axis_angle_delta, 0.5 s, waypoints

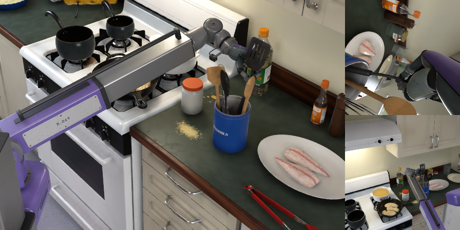R 340 -768 243, -91 -15 -40, 20 -98 -9, 0, tips 16 50 118, 22 55 121, 5 46 119, -8 29 64, -17 31 57. Camera -1192 -598 1207, 81 5 -59, 7 -100 2

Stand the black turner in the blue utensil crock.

position: -0.4 0.6 -4.2; rotation: -0.20 0.09 -0.98 5.0; thumb: 0.4 2.1 -1.4; index: -0.2 -1.6 -0.6; middle: 0.1 -0.8 -0.5; ring: 0.0 -0.1 -0.1; little: 0.1 -0.1 0.2
